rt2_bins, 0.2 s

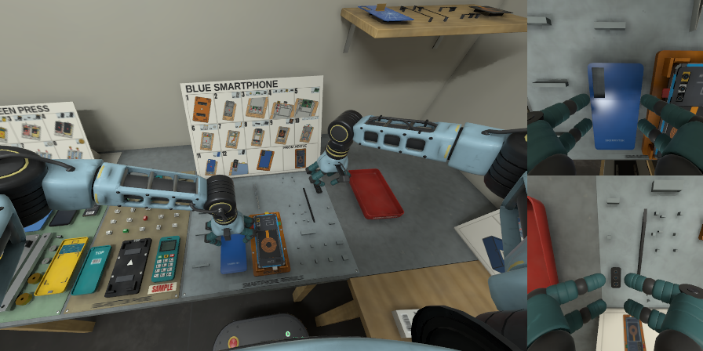R 507 -267 76, 0 0 -100, -1 100 0, 20, tips 19 -18 110, 19 18 109, -19 18 109, -19 -19 110. L 380 51 25, 0 0 -100, -1 -100 0, 61, tips 19 38 120, 19 -38 120, -19 -38 120, -19 38 120. Base. Head -8 50. Camera 130 -11 597, 64 -8 -77, -13 -99 0

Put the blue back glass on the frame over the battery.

0 128 128 128 128 128 128 210 128 128 128 128 128 128 128 128 128 128 128 128 128 128 122 128 128 128 116 128 128 128 128 128 128 128 128 128 128 128 128 128 128 128 128 128
